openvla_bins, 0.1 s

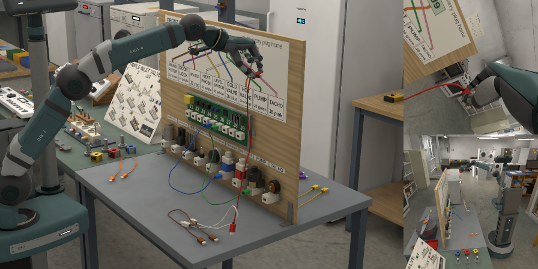R 159 -183 1787, 52 84 16, 74 -54 39, 5, tips 15 33 124, 16 60 126, 7 45 63. Base. Camera 995, -1 -94 -33

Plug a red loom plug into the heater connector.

132 117 124 130 131 119 0 128 128 128 128 128 128 128 128 128 128 128 128
